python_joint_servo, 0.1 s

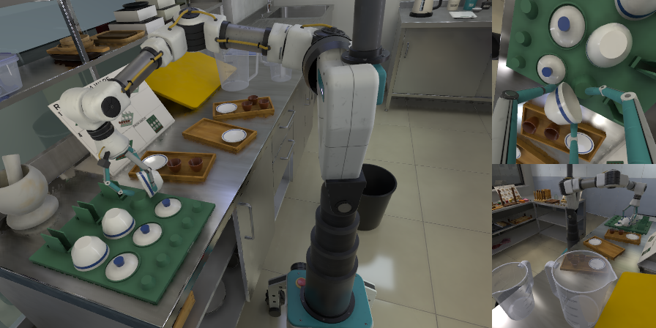R joints 104 15 -108 89 107 -86 87, 578 -24 920, -15 -13 -98, 94 -32 -10, 74, tips 0 -48 199, 28 16 198, -44 25 199. Torso joints 338. Base. Camera 147 618 1475, 13 -80 -59, -99 -10 -9
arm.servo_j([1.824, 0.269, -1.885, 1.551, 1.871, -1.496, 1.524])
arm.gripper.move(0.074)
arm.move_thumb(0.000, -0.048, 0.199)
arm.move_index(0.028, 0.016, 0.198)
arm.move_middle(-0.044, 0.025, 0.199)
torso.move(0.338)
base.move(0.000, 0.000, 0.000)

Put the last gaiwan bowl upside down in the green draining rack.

arm.servo_j([1.830, 0.337, -1.889, 1.656, 1.782, -1.358, 1.576])
arm.gripper.move(0.059)
arm.move_thumb(0.000, -0.037, 0.198)
arm.move_index(0.028, 0.017, 0.198)
arm.move_middle(-0.032, 0.011, 0.197)
